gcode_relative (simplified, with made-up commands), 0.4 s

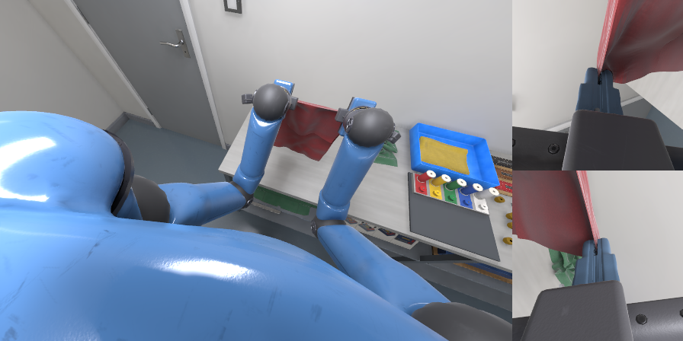R 571 -96 1173, 82 1 -58, 58 1 82, 2. L 569 105 1173, 82 0 -58, -58 0 -82, 2. Base. Camera 90 23 1564, 44 17 -88, 36 -93 0

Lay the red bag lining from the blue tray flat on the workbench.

T1 G91 G1 X13.7 Y0.0 Z-60.7 A0.2 B9.8 C0.0 S0.0
T2 G91 G1 X14.2 Y-0.4 Z-60.7 A-0.2 B9.8 C0.3 S0.0
